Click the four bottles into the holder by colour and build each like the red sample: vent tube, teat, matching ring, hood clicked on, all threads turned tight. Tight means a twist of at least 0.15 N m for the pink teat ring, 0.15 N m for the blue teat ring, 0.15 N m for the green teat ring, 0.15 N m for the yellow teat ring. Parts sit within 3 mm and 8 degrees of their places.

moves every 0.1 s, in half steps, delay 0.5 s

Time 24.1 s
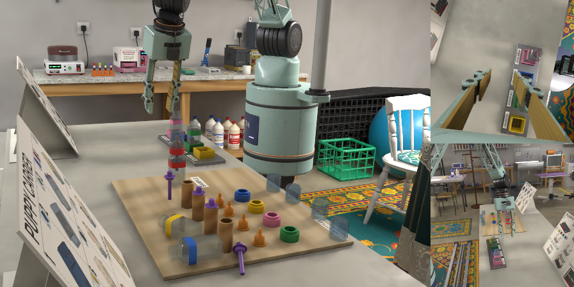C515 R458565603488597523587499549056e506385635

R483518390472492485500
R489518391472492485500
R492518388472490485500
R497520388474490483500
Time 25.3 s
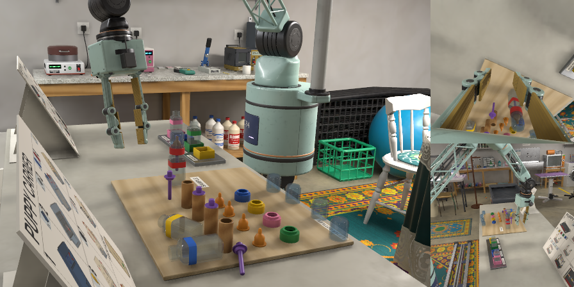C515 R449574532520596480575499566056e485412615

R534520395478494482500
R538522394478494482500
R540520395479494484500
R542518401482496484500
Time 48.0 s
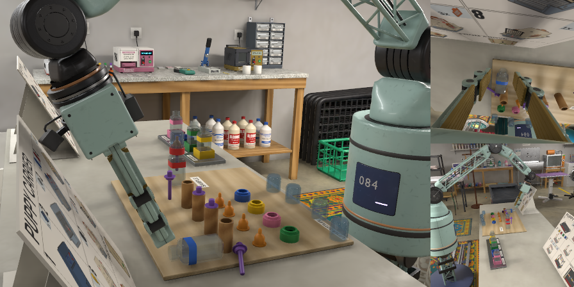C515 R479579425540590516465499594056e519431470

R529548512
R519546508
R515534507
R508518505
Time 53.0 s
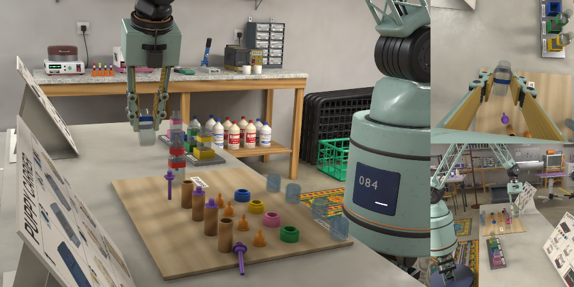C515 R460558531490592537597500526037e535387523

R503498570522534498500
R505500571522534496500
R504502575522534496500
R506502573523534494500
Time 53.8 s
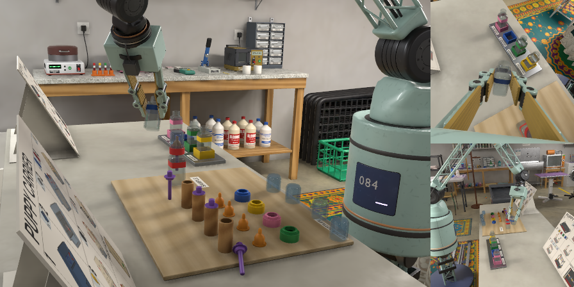C515 R461557561516579559597499475037e518400529

R516510579519532487500
R518514580517532487500
R520518580515534487500
R522520582515534485500
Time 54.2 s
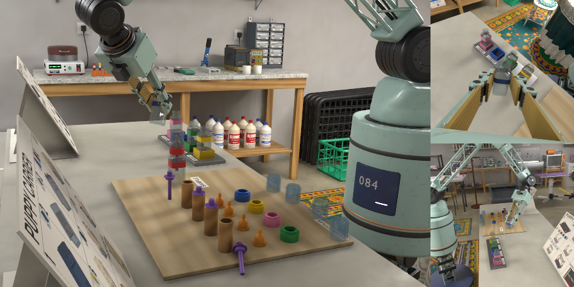C515 R463558579539569562585499447037e506410538

R524526584513532485500
R528534580511532485500
R528538576511530485500
R524536558509522489500
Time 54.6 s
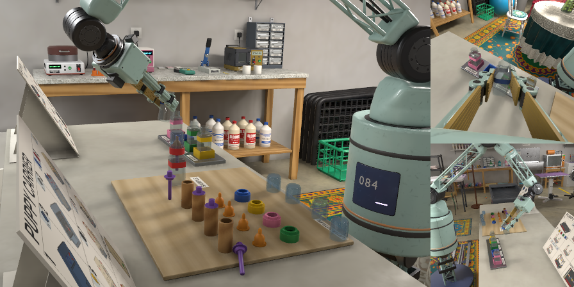C515 R467560594557559557571499430037e495423551

R517528537507512492500
R511516519504504496500
R503508508502502498500
R502502502500500500500
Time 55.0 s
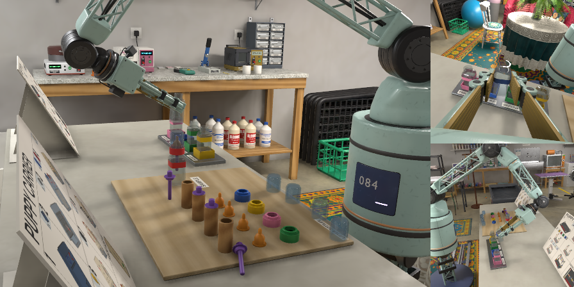C515 R472566611576548544551499414037e485439570

hold
hold
hold
hold
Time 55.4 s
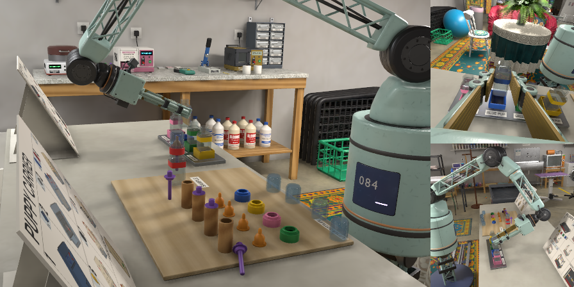C515 R475571619582542538542500409037e482447576

hold
R498514500
R498528500
R498544500
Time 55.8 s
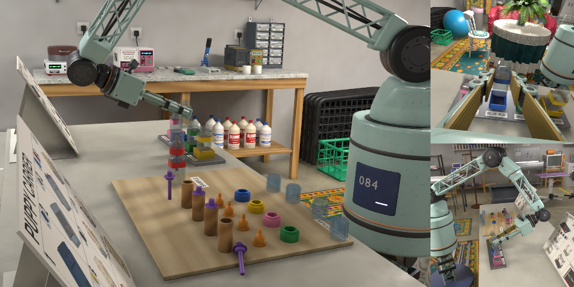C515 R475571619582542538542500409037e483446576

R500550500
R500544500
R500528500
R502520500
R502516500
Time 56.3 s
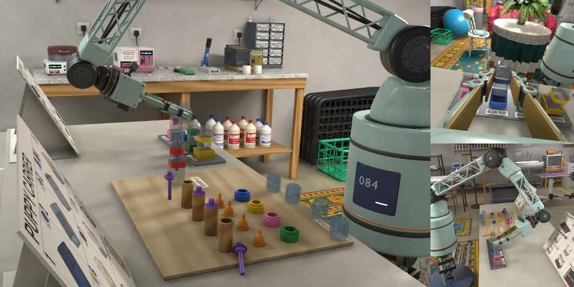C515 R475576619582542538542500409037e481451576

R502514500
R502518502
R502522502
R504522502
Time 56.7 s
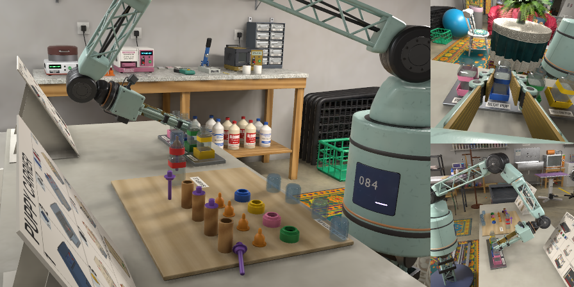C515 R475583619583541538542500409037e478456576

hold
hold
R502512500
R500504500498502504514
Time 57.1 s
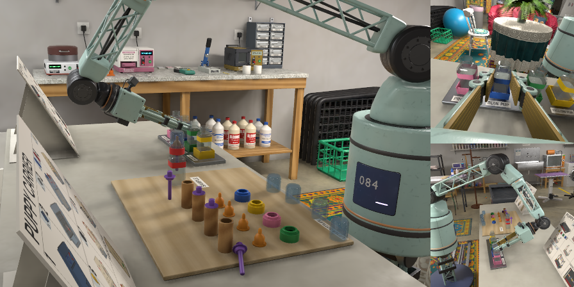C515 R475584619583541539542500409037e478457576

R500502500
hold
hold
R500498500
hold
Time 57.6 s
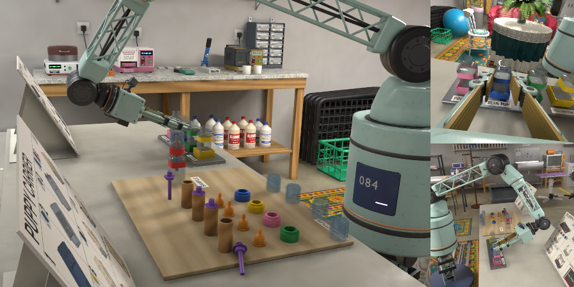C515 R475584619583541538542500409037e478457577

R500496500
R500482500
R500464500
R500444500
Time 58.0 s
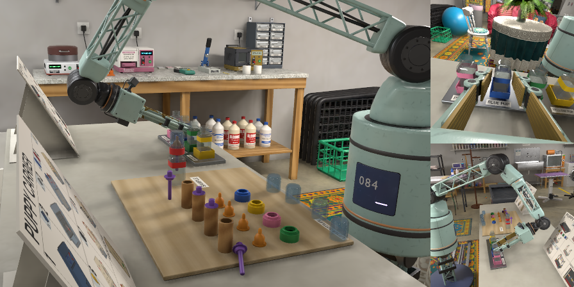C515 R475584619582543538542500409051e478456577

R500430496500498500479
R502422480498494504500
R501422458495488510500
R501426434493480515500
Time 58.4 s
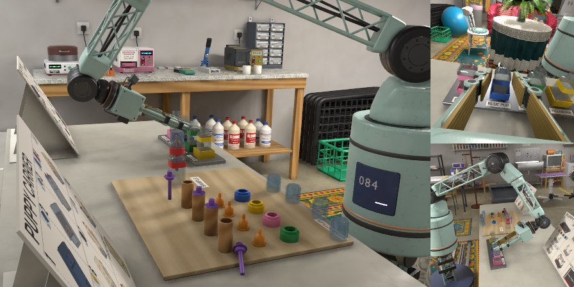C515 R475581619582543538542500409051e480453577

R500434416489476517500
R499442406486474519500
R499448408484472521500
R501452408482472521500
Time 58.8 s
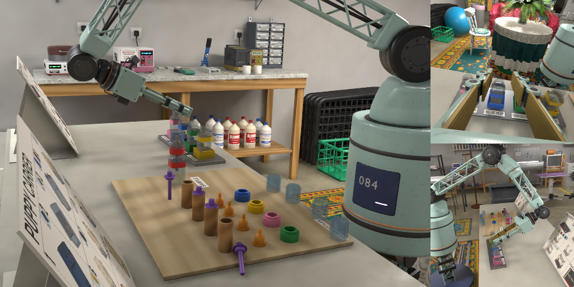C515 R475565615578547541546500411034e487437572

R501458408481474519500
R501464410479474516500
R499470412477474516500
R501472412475474516500
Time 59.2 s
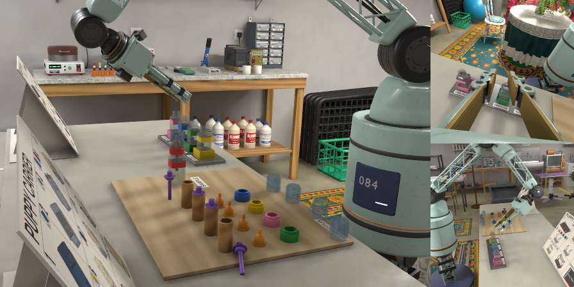C515 R475552596561561551564501423030e503413554

R501476410475474514500
R501480410475474514500
R499484408473474512500
R501488410471474510500
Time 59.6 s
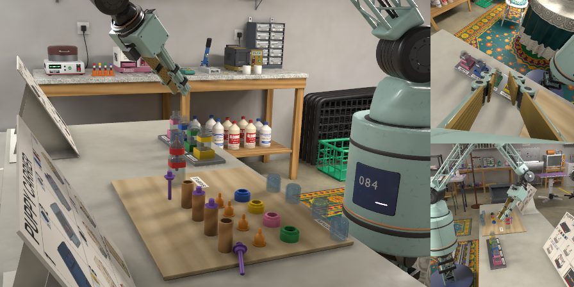C515 R476543574538576552580501441030e521394542

R499496410471474510500
R499504406471472508500
R499510404471472506500
R499522404469472506500
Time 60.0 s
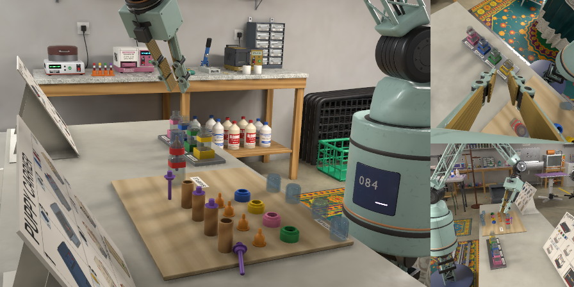C515 R476539557522586546590501457030e538382536

R501532406468472504500
R501550408468472504500
R499566414470472502500
R500578426470474500500
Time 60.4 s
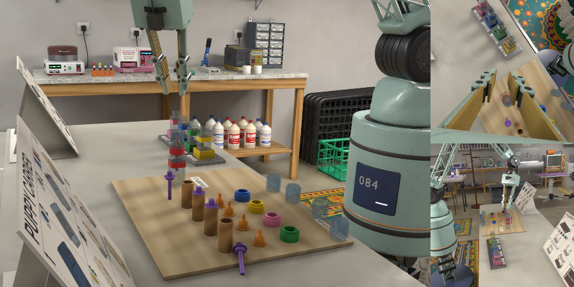C515 R476540535507595532598500479030e549376532

R499584440472476498500
R499570462478484498500
R500550478484490501500
R501528490488494501500
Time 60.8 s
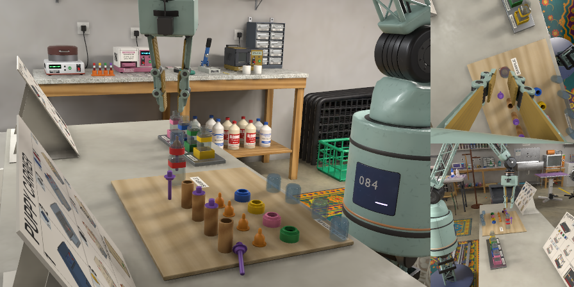C515 R477551515500599514600500501030e549376529

R498514496
hold
hold
hold
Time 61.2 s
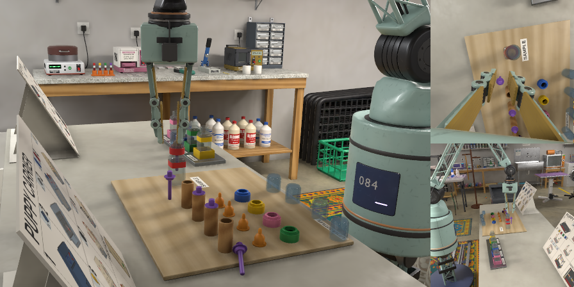C515 R477564508500600502599500512030e541382527

hold
hold
R500502502
hold
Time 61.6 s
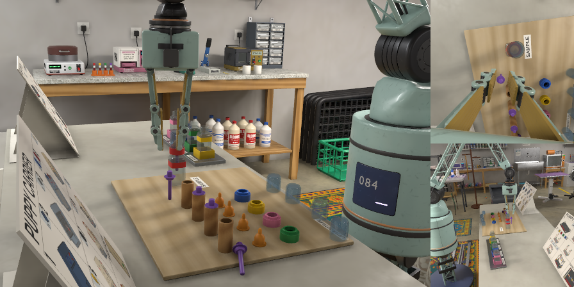C515 R477565508500600500599500513030e540383527

hold
hold
R501510490
R502522478
R503540464
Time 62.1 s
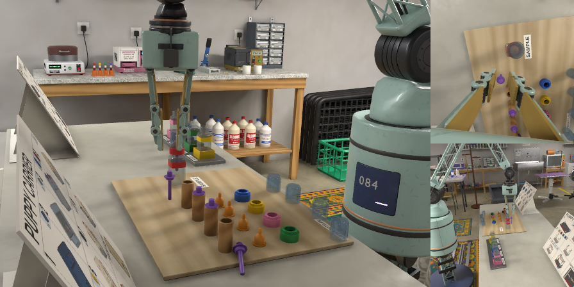C515 R477565508500600500599500513030e539383528

R503550460
R502546472
R501534490
R502518500
R502510500
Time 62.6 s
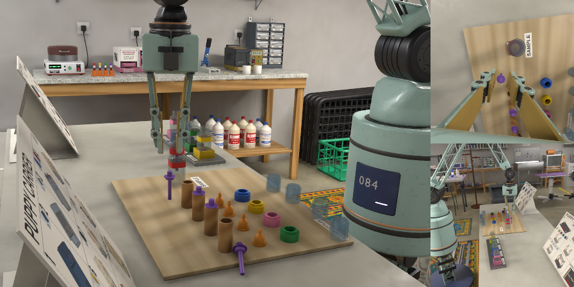C515 R477569505500600500599500512030e536386524

R500504500
hold
hold
R500498500500500500478
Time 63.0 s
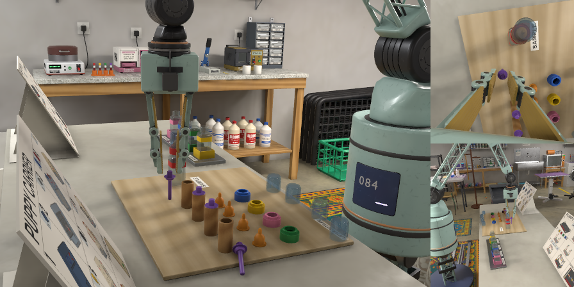C515 R477577500500600501599500513030e531390520

R500500500
hold
hold
hold
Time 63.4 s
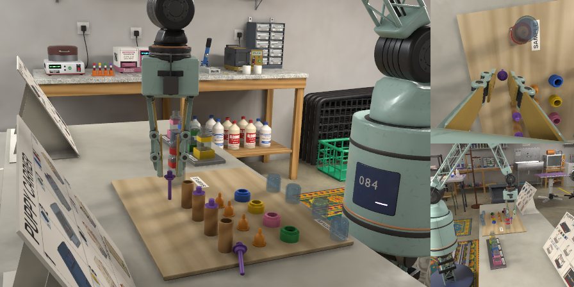C515 R477578500500600500599500513030e531391520

hold
R500500500500500500497
R500500500500500500497
R500500500500500500497
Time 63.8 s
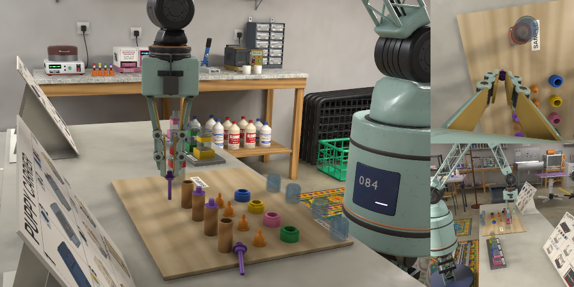C515 R477578500500600500599500513011e531391520

R500500500500500500504
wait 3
R498486504
R491472511
R473460534500498500500
R453458559500496498500
R446460578500494498500
R447466586500494500500
R449474592502496502500
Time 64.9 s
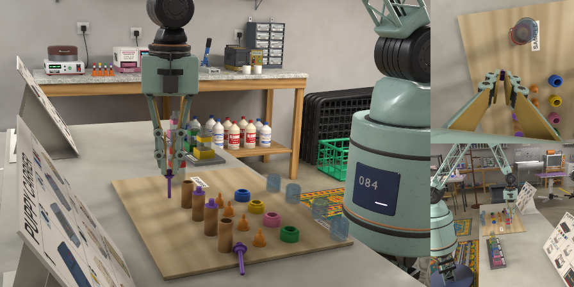C515 R477575501500600500599500513011e533389521

R455478595504496502500
R456480597504494502500
R462482599504494500500
R466482602504494500500
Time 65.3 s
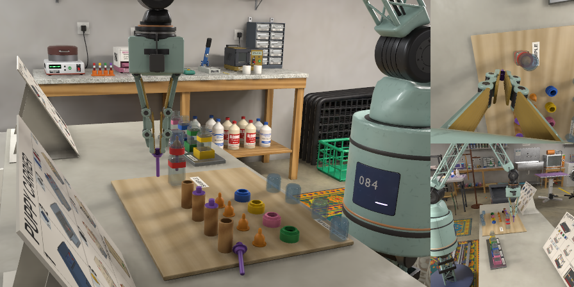C515 R465566518501600498599499517011e532386533

R470484602504494502500
R476486604504494502500
R482488605504492500500
R486488607504492500500
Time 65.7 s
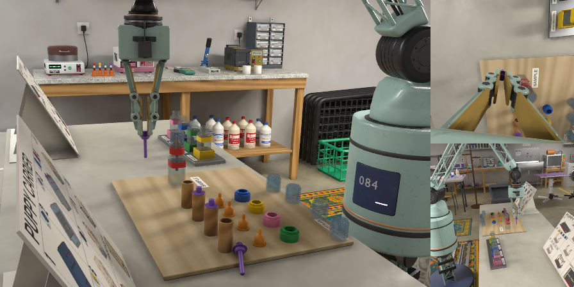C515 R457562537501600498598500521011e531386546

R490488606504494500500
R498490606504494500500
R502490606504494500500
R506490607504494500500
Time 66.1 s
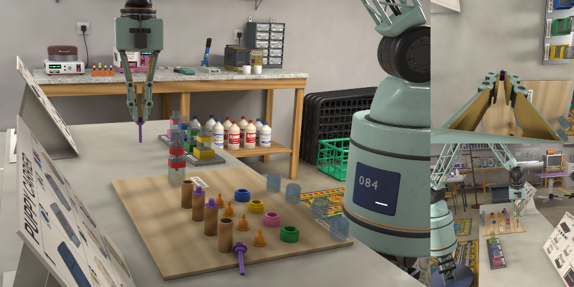C515 R452559559500600498597500526011e530386558

R512490607504494500500
R518492606504494500500
R522490606504492500500
R526490604504494500500
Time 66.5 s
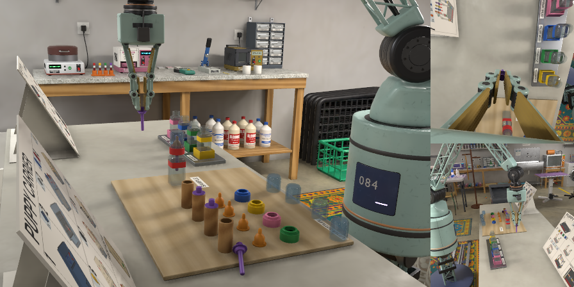C515 R450556582500600499595500530011e531386571

R530492603504494498500
R534492601504494498500
R536492599504494500500
R539490593504496500500
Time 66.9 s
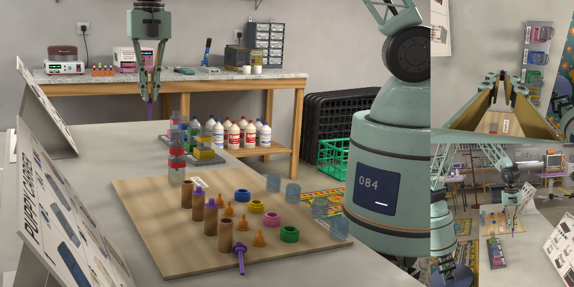C515 R454554605500600499594501535011e534386583

R540490585504496498500
R531492563
R521496540504498498500
R510498521
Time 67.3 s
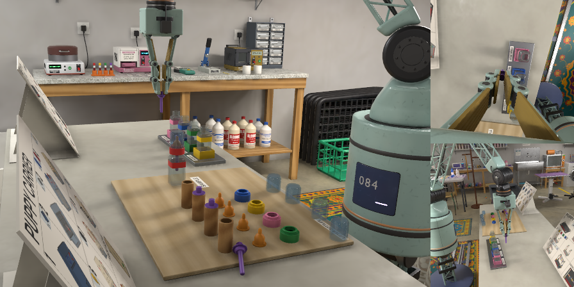C515 R461552626500600499592501539011e539385594

R505498508
hold
hold
hold
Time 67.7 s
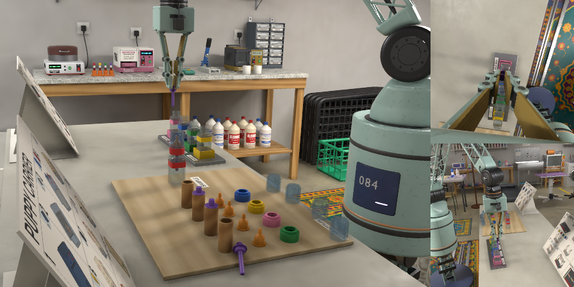C515 R468550641499600500591501542011e544385601

hold
R503510492498500500500
R507522487
R507540487498500502500
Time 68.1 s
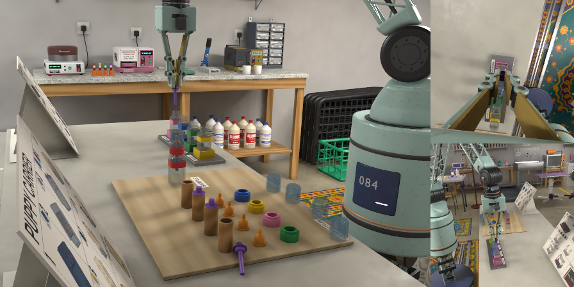C515 R468550642500600501591500541011e544384601

R505552488
R502560494
R500556498
R500542500
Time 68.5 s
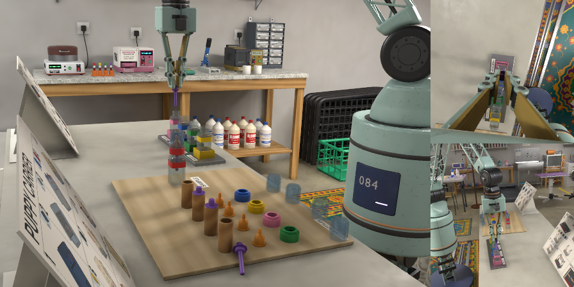C515 R469552640500600500591500542011e543385601

R500530500
R500516500
R500508500
hold
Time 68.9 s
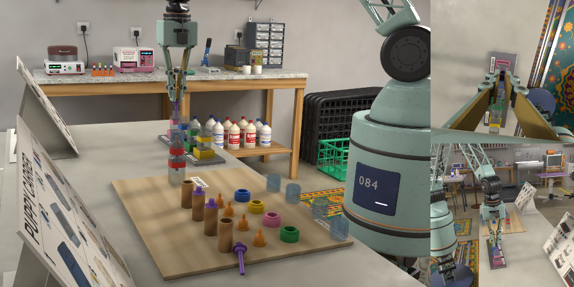C515 R469564639500600499591500542011e538390603

R500502500
hold
hold
R500502500500500500516
